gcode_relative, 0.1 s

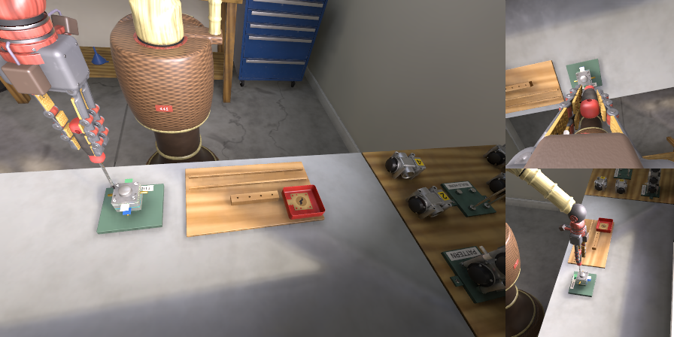R 611 -55 259, 0 -1 -100, -9 -100 1, 30. Camera 952 172 601, -61 17 -77, 12 98 13

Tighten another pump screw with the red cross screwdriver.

G91 G1 X-3.9 Y-0.1 Z-0.2 A-0.1 B0.0 C12.6 S21.5
